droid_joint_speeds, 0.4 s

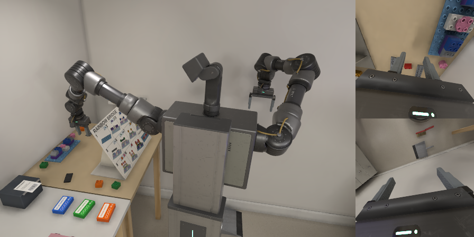R joints 130 18 -122 87 -74 38 153, 563 -205 248, 0 0 -100, 0 100 0, 110. L joints 9 123 -68 92 -19 29 95, 219 774 82, 19 2 -98, -5 100 1, 47. Torso joints 641. Base. Camera -839 -133 833, 85 26 -45, 30 -95 1

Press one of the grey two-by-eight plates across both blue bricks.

[0.00, 0.00, 0.00, -0.01, 0.00, 0.01, -0.01, 0.00, -0.92, -0.03, 1.17, -0.08, -0.44, 0.01, 0.22, 0.58, -0.002, 0.000, 0.000, 0.000]
